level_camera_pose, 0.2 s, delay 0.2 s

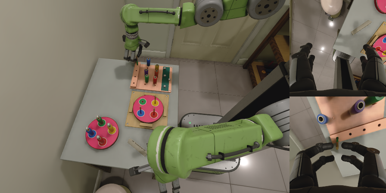R -63 634 627, 0 100 0, -40 0 -92, 17, tips 18 -17 131, 18 16 131, -18 16 130, -18 -16 130. L 49 532 57, 1 100 0, -26 0 96, 126, tips 18 74 147, 18 -74 147, -18 -74 147, -18 74 147. Base. Camera 696, -1 86 51, 100 1 0
R484659407500600500460500408017t500500500i500500500m500500500r500500500 L512633264501600500474500596126t500500500i500500500m500500500r500500500 B500500500

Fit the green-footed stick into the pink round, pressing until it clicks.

R484658407i500501500
